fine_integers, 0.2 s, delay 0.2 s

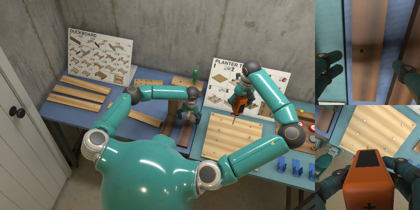R 418 -298 366, -2 -1 -100, 54 -84 0, 35, tips 0 -25 144, 12 27 146, -12 27 146. L 466 -72 74, 1 0 -100, -1 100 0, 74, tips 0 46 146, 12 -45 147, -12 -45 147. Base. Camera -464 -181 1483, 56 17 -81, 29 -96 -1
41839,-29817,36582,30133,8864,-298,3511,0,-2518,14423,1152,2685,14629,-1151,2722,14616,46581,-7203,7400,-98,31358,36,7406,0,4619,14557,1151,-4494,14686,-1151,-4500,14678,0,0,0

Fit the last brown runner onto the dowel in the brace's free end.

41829,-29790,36600,30134,8868,-334,2018,0,1006,12735,1151,-487,13253,-1151,-398,13427,46607,-7108,6000,-129,31357,12,7466,0,4607,14561,1151,-4531,14687,-1152,-4536,14679,9,1,0
